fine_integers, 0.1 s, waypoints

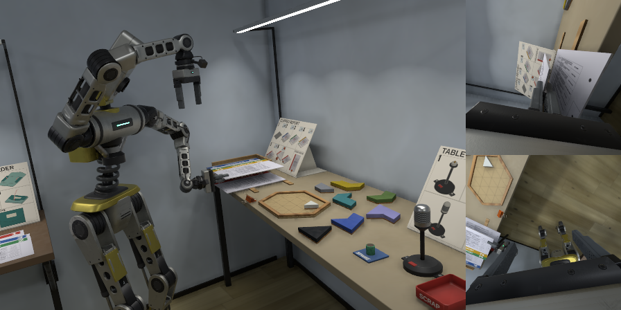R 401 39 491, 0 0 -100, 0 -100 0, 110. L 267 514 68, 71 71 1, 0 1 -100, 5. Base. Camera 1145 -1191 599, -43 88 -22, 90 41 -11
40147,3872,49105,-31410,2,-6,11000,26710,51359,6761,-14764,6101,-6127,524,0,0,0

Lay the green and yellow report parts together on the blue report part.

40134,3833,49162,-31409,3,-13,11000,20738,59626,6761,-14675,6181,-6177,0,17,-17,-3
